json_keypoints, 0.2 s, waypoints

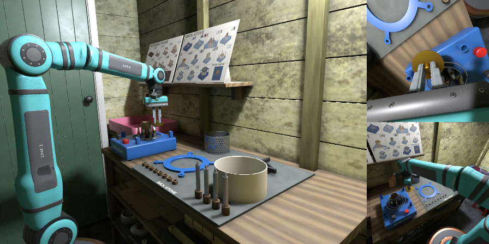R 589 156 184, 0 -1 -100, -94 34 0, 13. Camera 25 -885 391, 56 81 -18, 82 -58 -4
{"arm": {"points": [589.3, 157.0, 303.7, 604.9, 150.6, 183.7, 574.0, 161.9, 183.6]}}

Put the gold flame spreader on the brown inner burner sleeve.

{"arm": {"points": [588.6, 264.5, 327.6, 603.4, 260.6, 207.7, 576.1, 270.9, 207.6]}}
